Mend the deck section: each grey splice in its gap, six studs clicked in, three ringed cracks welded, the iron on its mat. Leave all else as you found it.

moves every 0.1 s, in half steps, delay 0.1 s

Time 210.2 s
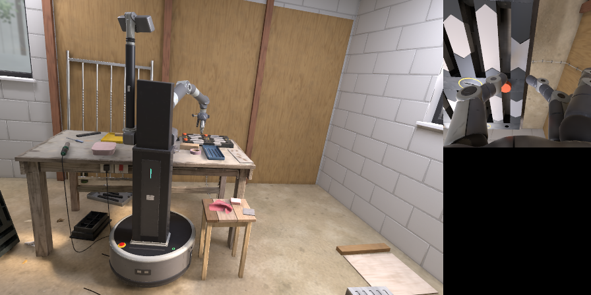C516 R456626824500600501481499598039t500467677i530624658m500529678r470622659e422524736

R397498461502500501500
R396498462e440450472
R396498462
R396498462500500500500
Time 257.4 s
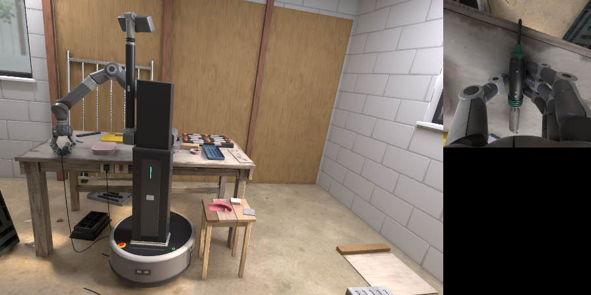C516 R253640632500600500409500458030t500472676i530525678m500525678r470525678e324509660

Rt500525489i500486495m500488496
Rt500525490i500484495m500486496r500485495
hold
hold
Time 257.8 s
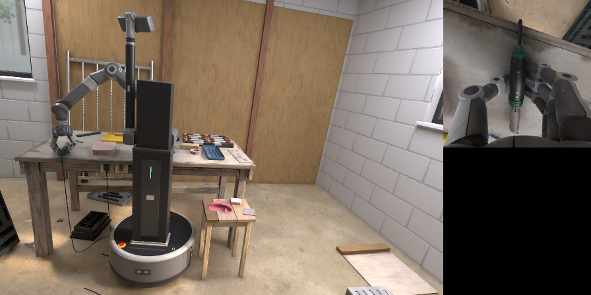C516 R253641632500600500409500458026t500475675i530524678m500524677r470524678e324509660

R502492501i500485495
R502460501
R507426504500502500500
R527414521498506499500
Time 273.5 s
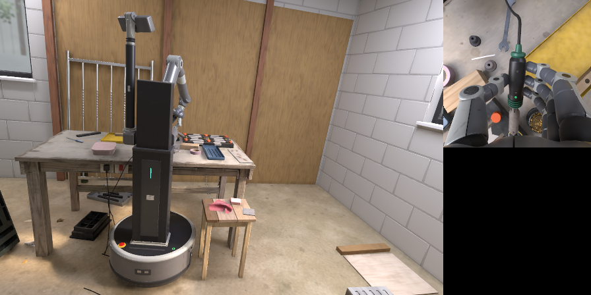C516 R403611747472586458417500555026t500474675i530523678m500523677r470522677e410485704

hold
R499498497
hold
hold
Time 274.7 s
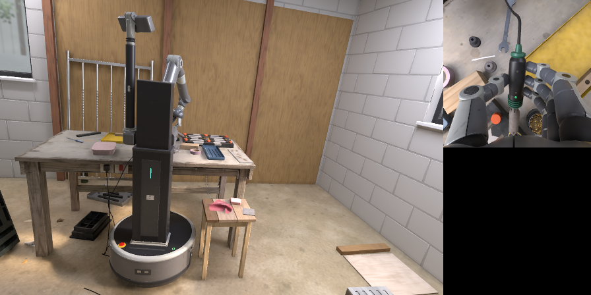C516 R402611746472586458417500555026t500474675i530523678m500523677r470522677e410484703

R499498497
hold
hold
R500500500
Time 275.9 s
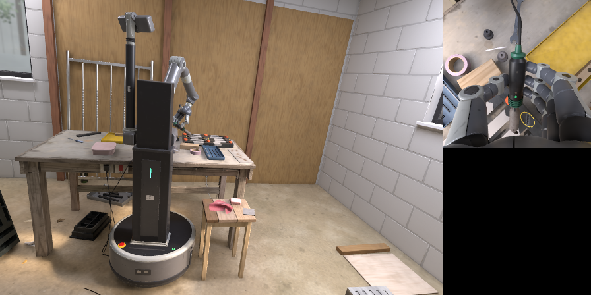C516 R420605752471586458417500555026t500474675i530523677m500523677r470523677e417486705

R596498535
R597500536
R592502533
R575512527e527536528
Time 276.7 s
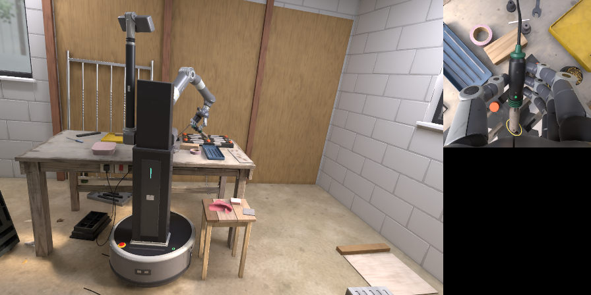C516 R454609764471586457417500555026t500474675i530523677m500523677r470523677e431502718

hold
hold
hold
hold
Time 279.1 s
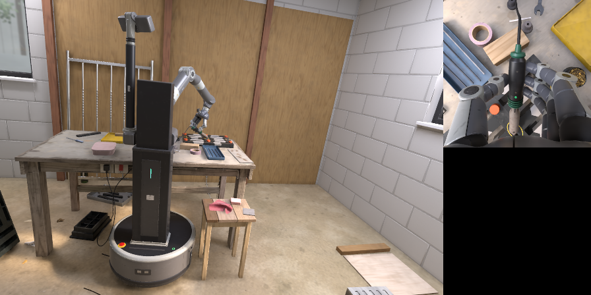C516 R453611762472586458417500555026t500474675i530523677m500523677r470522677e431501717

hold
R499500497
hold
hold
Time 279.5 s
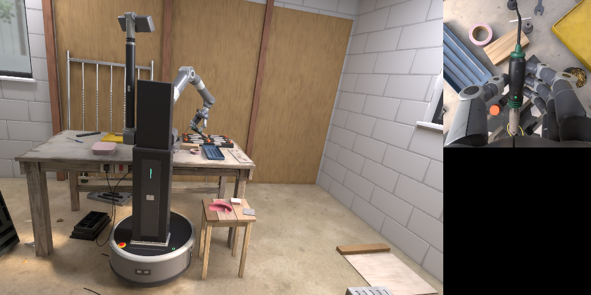C516 R453611762472586458417500555026t500474675i530523677m500523677r470522677e431500717

R499500497
hold
hold
R501498498
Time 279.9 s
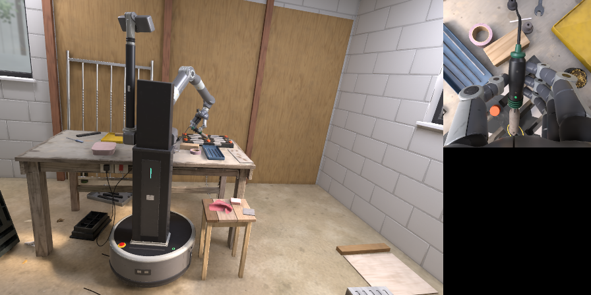C516 R453611761472586458417500555026t500474675i530523677m500523677r470522677e431500717

hold
R499500497
R499500497
hold
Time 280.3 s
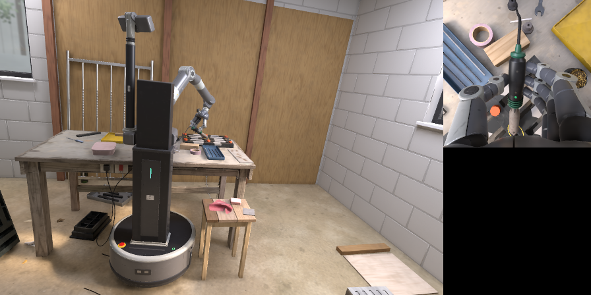C516 R453611761472586458417500555026t500474675i530523677m500523677r470522677e431500717

hold
R499500497
hold
hold
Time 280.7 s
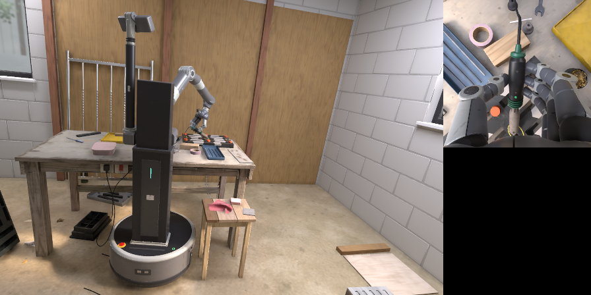C516 R453611760472586458417500555026t500474675i530523677m500523677r470522677e431500716

hold
R499500497
hold
R499498497
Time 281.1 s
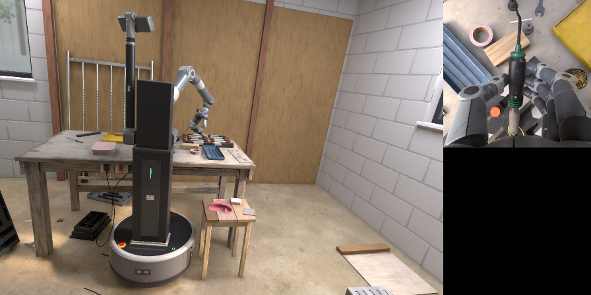C516 R453611760472586458417500555026t500474675i530523677m500523677r470522677e431500716

hold
R501500498
R501500498
R499500497
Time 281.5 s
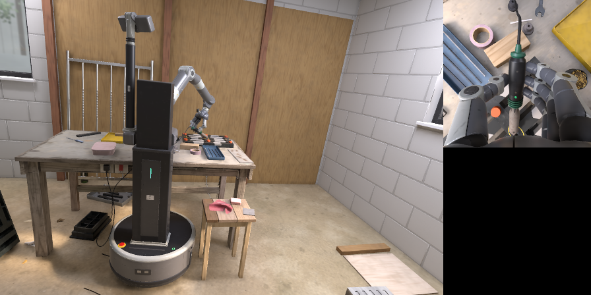C516 R453611760472586458417500555026t500474675i530523677m500523677r470522677e431499716

R499500497
R499500497
hold
hold
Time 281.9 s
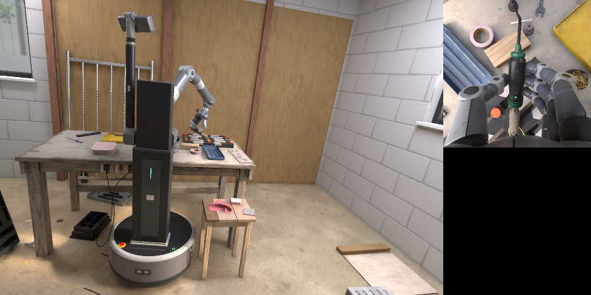C516 R453611759472586458417500555026t500474675i530523677m500523677r470522677e431499716

R499500497
hold
R499498497
hold
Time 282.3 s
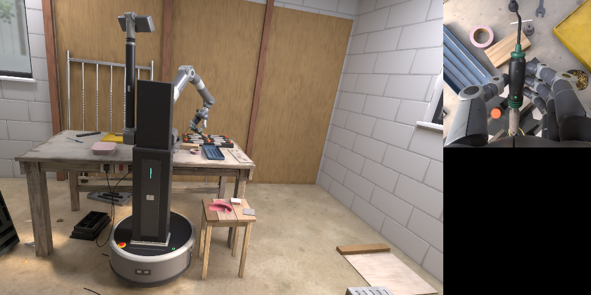C516 R453611759472586458417500555026t500474675i530523677m500523677r470522677e431499716

R499500497
hold
hold
R501500498
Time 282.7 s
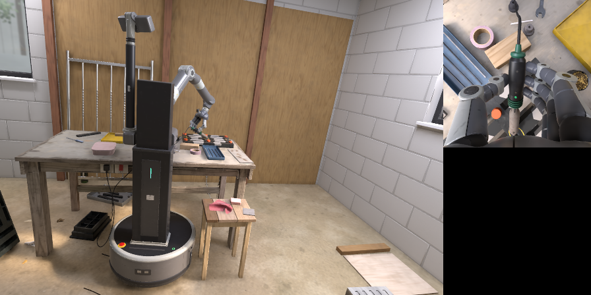C516 R453611759472586458417500555026t500474675i530523677m500523677r470522677e431499715

hold
R499498497
R499498497
R499500497t500526489m500490497r500487496
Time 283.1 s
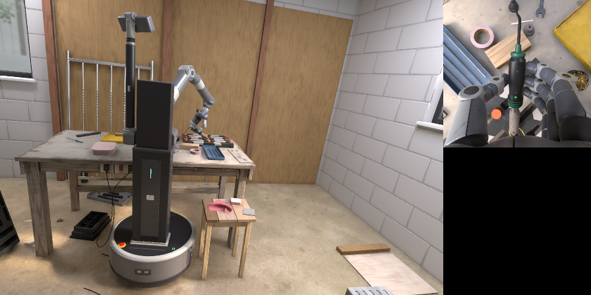C516 R453611758472586458417500555026t500474675i530523677m500523677r470522677e431498715

hold
R499500497
hold
hold
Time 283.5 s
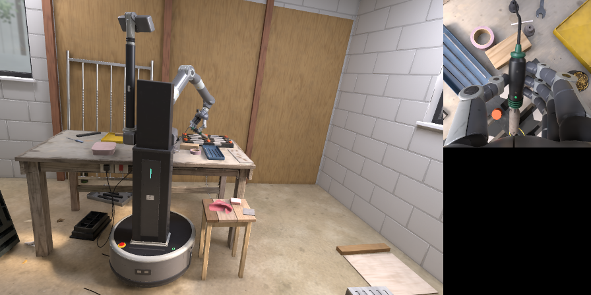C516 R453611758472586458417500555026t500474675i530523677m500523677r470523677e431498715

R499500497
hold
hold
hold
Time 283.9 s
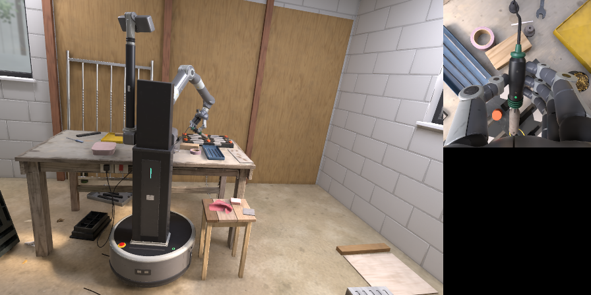C516 R453611758472586458417500555026t500474675i530523677m500523677r470523677e431498715

R501500498
R499500497
R499500497
R499498497
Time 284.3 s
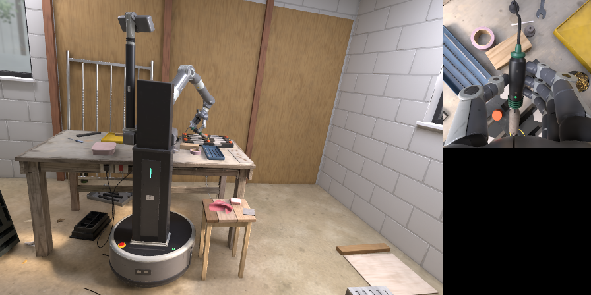C516 R453611757472586458417500555026t500474675i530523677m500523677r470523677e431498715

hold
R501500498
R501500498
R499500497
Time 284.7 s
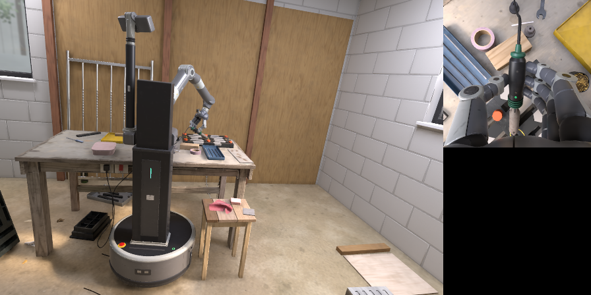C516 R453611757472586458417500555026t500474675i530523677m500523677r470523677e431498714

hold
hold
hold
R499500497
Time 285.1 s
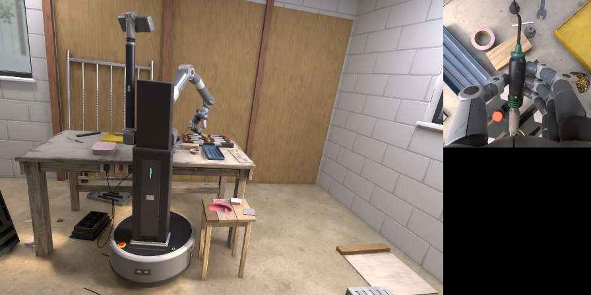C516 R453611757472586458417500555026t500474675i530523677m500523677r470523677e431497714

hold
hold
R499498497
hold
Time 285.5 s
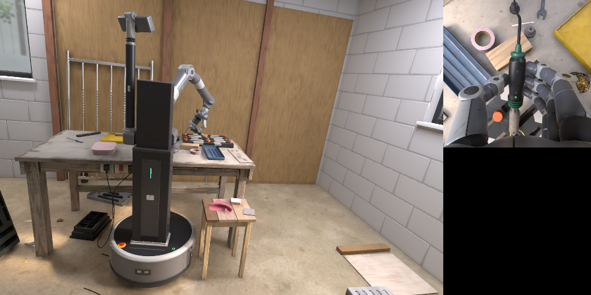C516 R453611756472586458417500555026t500474675i530523677m500523677r470523677e430497714

R499500497
hold
R501500498
hold
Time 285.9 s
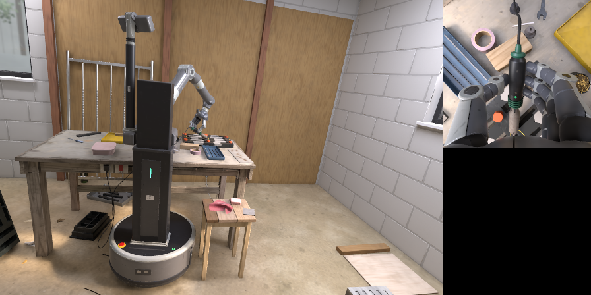C516 R453611756472586458417500555026t500474675i530523677m500523677r470523677e430497714

hold
hold
hold
hold
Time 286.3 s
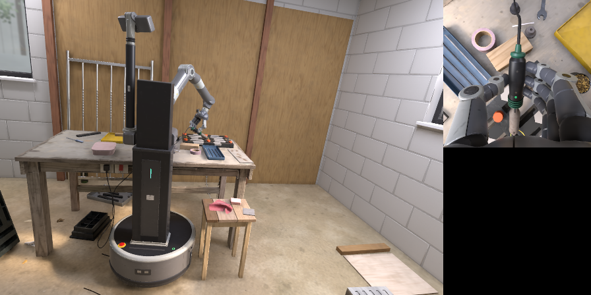C516 R453611756472586458417500555026t500474675i530523677m500523677r470523677e431497714

R499500497
hold
hold
hold
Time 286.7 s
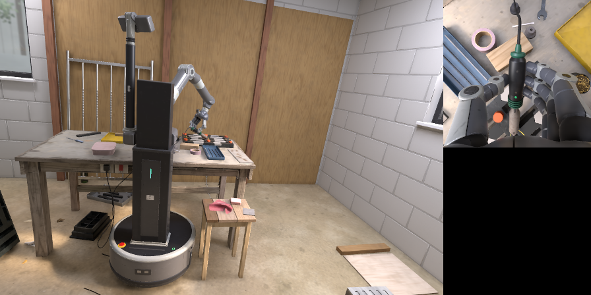C516 R453611755472586458417500555026t500474675i530523677m500523677r470523677e430497714

hold
hold
R499500497
hold
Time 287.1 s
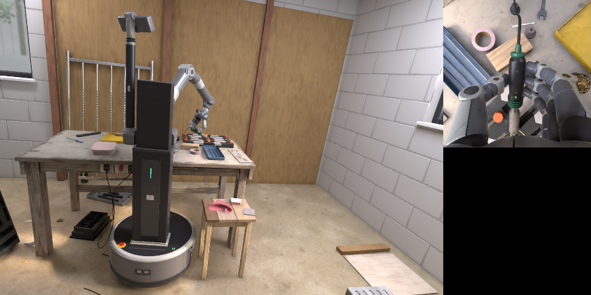C516 R453611755472586458417500555026t500474675i530523677m500523677r470523677e430497714

hold
R499500497
hold
hold
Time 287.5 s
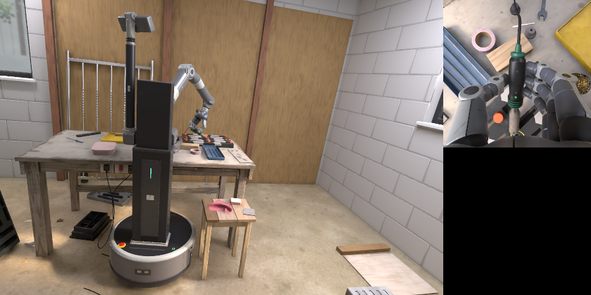C516 R453612755472586458417500555026t500474675i530523677m500523677r470523677e430497713

R501500498
hold
R499500497
hold
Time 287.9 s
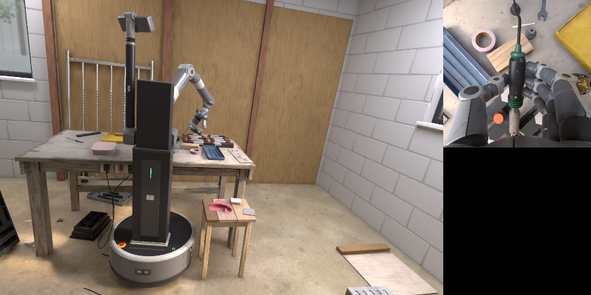C516 R453612755472586458417500555026t500474675i530523677m500523677r470523677e430497713

hold
R499498497
hold
hold
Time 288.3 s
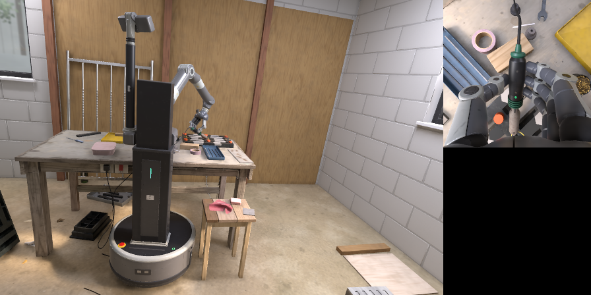C516 R453611754472586458417500555026t500474675i530523677m500523677r470523677e430496713

R501500498
hold
R499500497
hold
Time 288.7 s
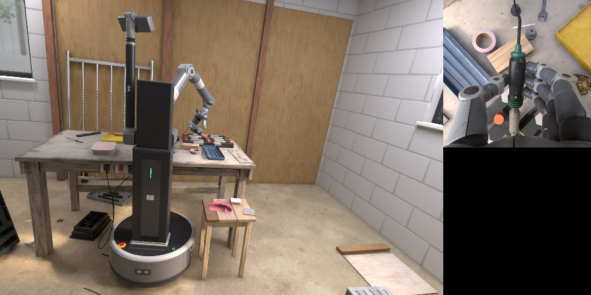C516 R453611754472586458417500555026t500474675i530523677m500523677r470523677e430496713

hold
R500500500
R503496502
R517474506
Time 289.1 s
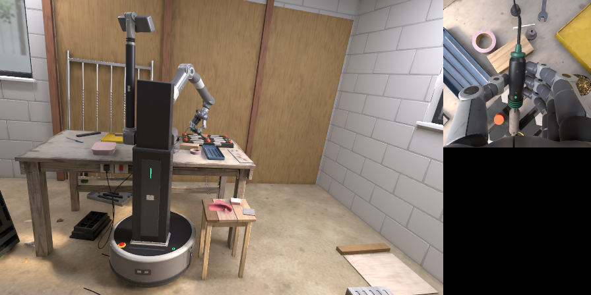C516 R453611754472586458417500555026t500474675i530523677m500523677r470523677e430496713

R537456513
R567466525
R591486535
R603498539
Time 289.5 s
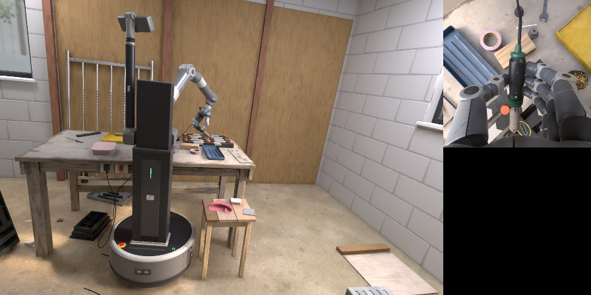C516 R461605757472586458417500555026t500474675i530523677m500523677r470523678e434498713

R604500538
R600500535
R596502535
R582510531
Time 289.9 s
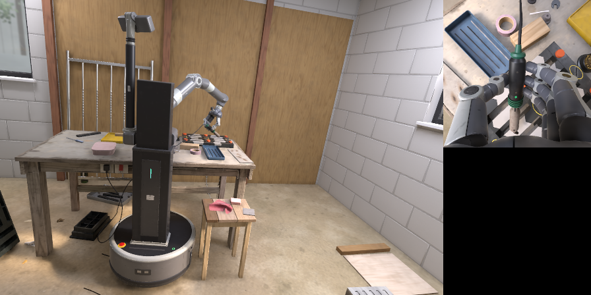C516 R484605765471586457417500555026t500474675i530523677m500523677r470523678e446514720

R564520522
R533526511
R509528501
R497516498
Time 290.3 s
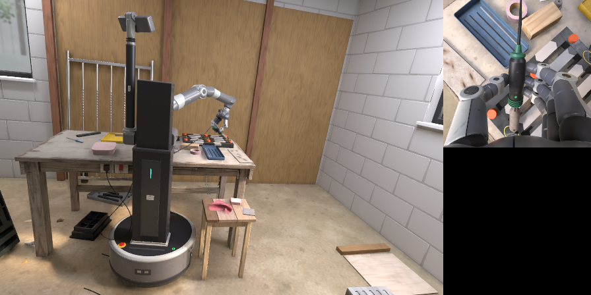C516 R498609770471586457417500556026t500474675i530523677m500523677r470523678e455531725

hold
R500500500
hold
hold
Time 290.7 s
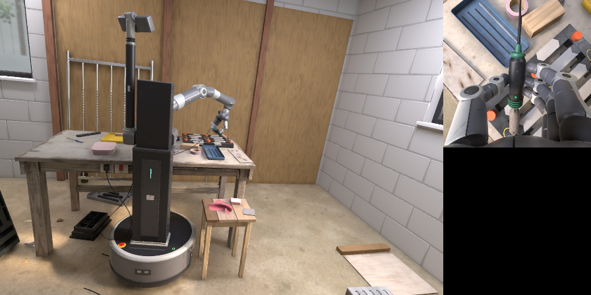C516 R497611769472586458417500555026t500474675i530523677m500523677r470523677e455530724

hold
hold
hold
hold
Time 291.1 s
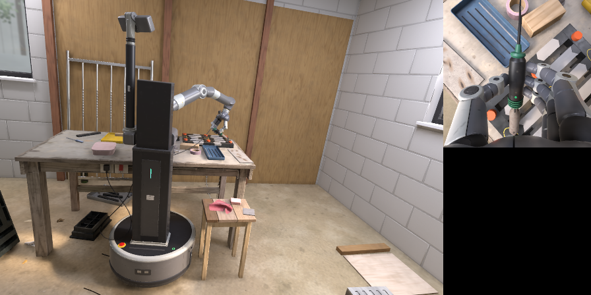C516 R497611769472586458417500555026t500474675i530523677m500523677r470523677e455530724

hold
hold
R500500500
R502500501
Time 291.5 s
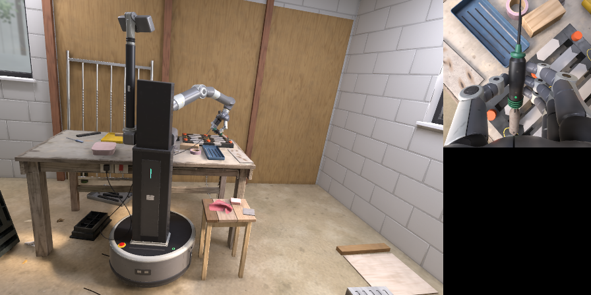C516 R497611769472586458417500555026t500474675i530523677m500523677r470523677e455530724

R503500499
hold
R502500497
R504498498
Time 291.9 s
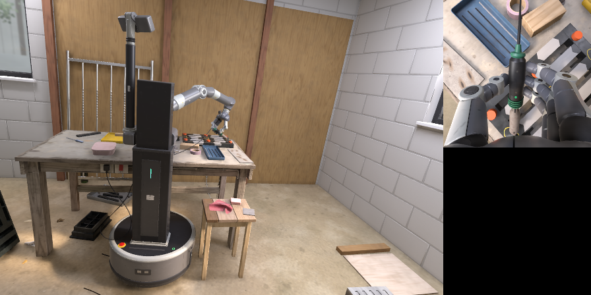C516 R498611769472586458417500555026t500474675i530523677m500523677r470523677e455531724

hold
R501500498
R501500498
R501500498
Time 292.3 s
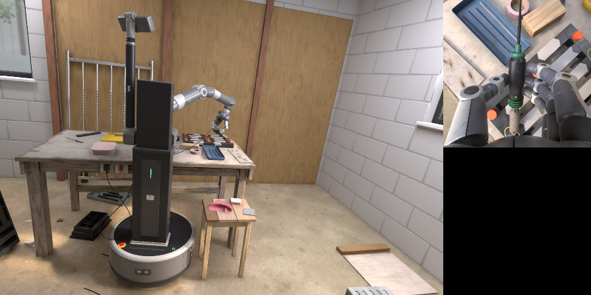C516 R498611769472586458417500555026t500474675i530523677m500523677r470523677e456531724

hold
R501500498
hold
R501500498
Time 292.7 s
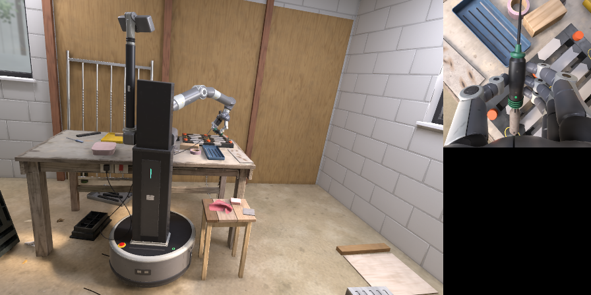C516 R499611769472586458417500555026t500474675i530523677m500523677r470523677e456531724

R501500498
hold
R503498499
hold
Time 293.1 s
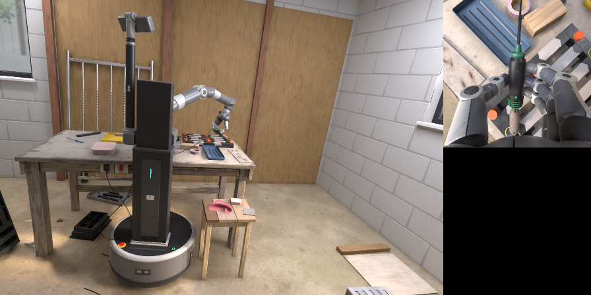C516 R499611769472586458417500555026t500474675i530523677m500523677r470523677e456531724

R501502498
hold
R501500498
hold
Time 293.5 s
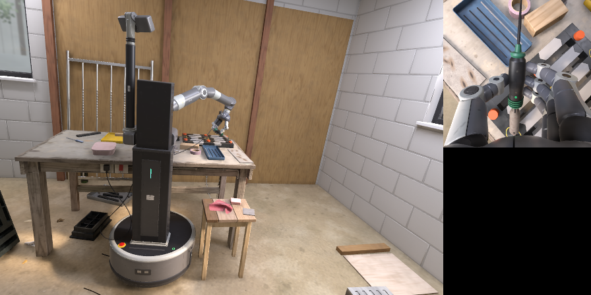C516 R499612769472586458417500555026t500474675i530523677m500523677r470523677e456531724

hold
R501500498
hold
R501500498
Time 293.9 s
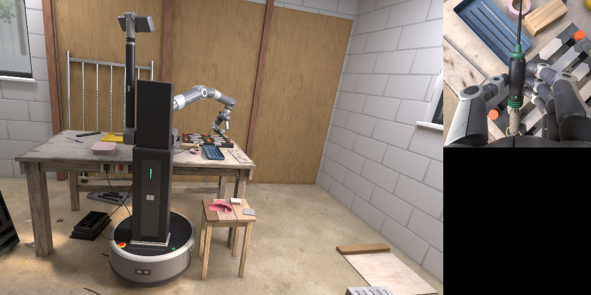C516 R500611769472586458417500555026t500474675i530523677m500523677r470523677e456532724

hold
R501500498
hold
R501500498
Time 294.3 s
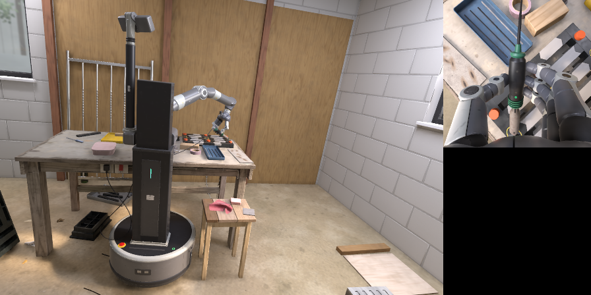C516 R500611769472586458417500555026t500474675i530523677m500523677r470523677e457532724

hold
R501500498
hold
R501500498
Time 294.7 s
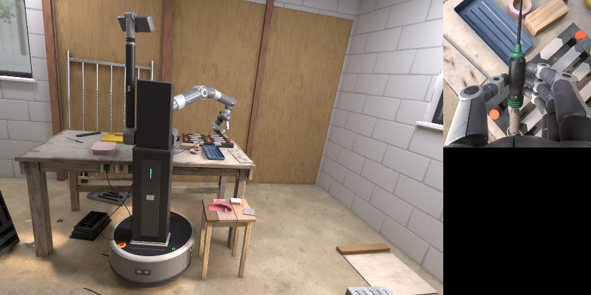C516 R500612769472586458417500555026t500474675i530523677m500523677r470523677e457532724

hold
hold
R501498498i500485495
hold
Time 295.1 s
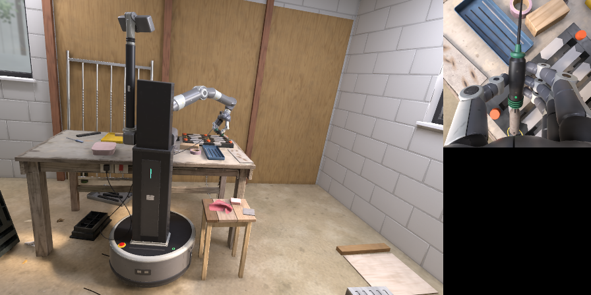C516 R501612768472586458417500555026t500474675i530523677m500523677r470523677e457532724

R501500498
hold
R501500498
hold
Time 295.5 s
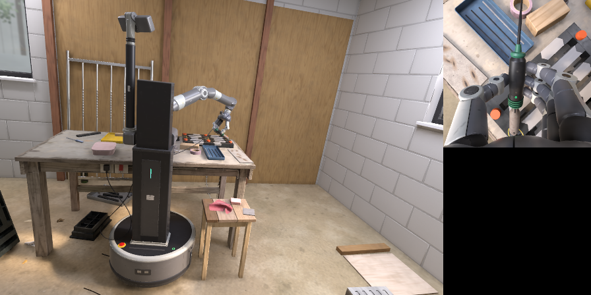C516 R501612768472586458417500555026t500474675i530523677m500523677r470523677e457532724

hold
R500498500
R503498499
hold
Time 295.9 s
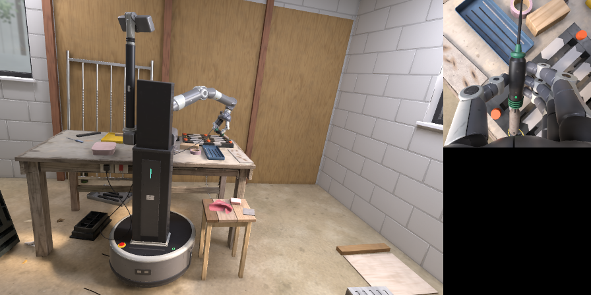C516 R501611768472586458417500555026t500474675i530523677m500523677r470523677e457533724

R501500498
hold
R501500498
hold
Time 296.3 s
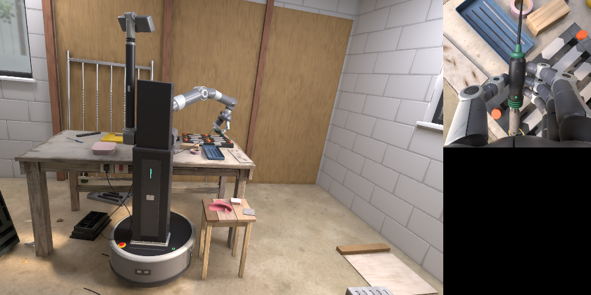C516 R502612768472586458417500555026t500474675i530523677m500523677r470523677e458533724

hold
R501498498
hold
R503500499
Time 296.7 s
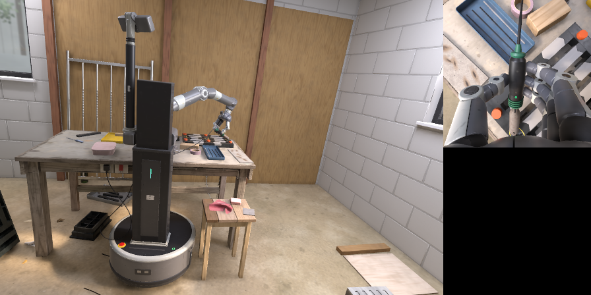C516 R502611768472586458417500555026t500474675i530523677m500523677r470523677e458533724

hold
R501500498
hold
hold
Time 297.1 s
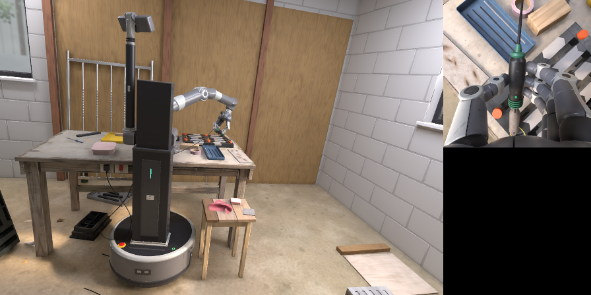C516 R503612768472586458417500555026t500474675i530523677m500523677r470523677e458534724

R501500498
hold
R501500498
hold
